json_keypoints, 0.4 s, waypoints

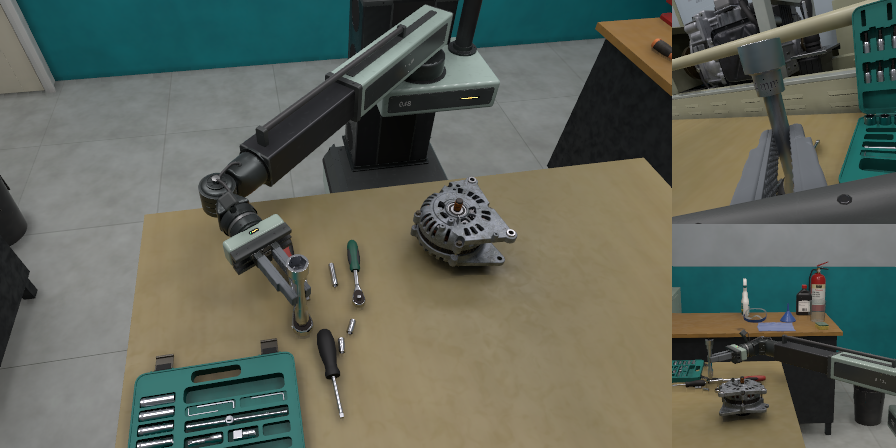R 827 -449 861, 88 47 -7, 47 -88 0, 14. Camera 1251 -470 1506, -65 12 -75, 17 98 1
{"arm": {"points": [721.4, -506.1, 869.4, 818.8, -434.5, 860.6, 834.9, -464.4, 860.5]}}

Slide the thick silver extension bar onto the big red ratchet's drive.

{"arm": {"points": [721.4, -506.2, 863.6, 822.1, -440.8, 854.6, 831.5, -458.4, 854.5]}}
